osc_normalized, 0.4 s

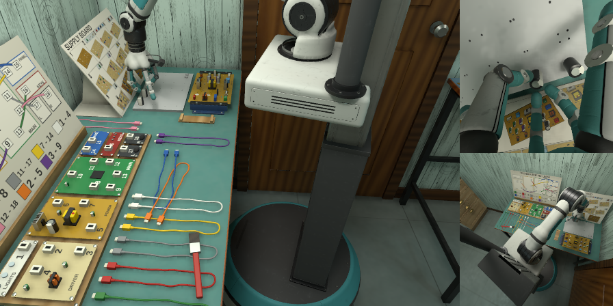R 663 -111 832, 0 0 -100, 86 52 0, 27, tips 0 -21 146, 108 -35 134, 13 17 147, -12 17 146, -111 -36 131. Base. Camera -31 914 1461, 24 -74 -62, -95 -32 1

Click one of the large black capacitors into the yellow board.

[-0.002, -0.003, -0.044, 0.000, 0.000, 0.000, 0.66, 0.000, 0.000, 0.000, 0.000, 0.000, 0.000, 0.000, 0.000, 0.000, 0.000, 0.000, 0.000, 0.000, 0.000, 0.000, 0.000, 0.000, 0.000]
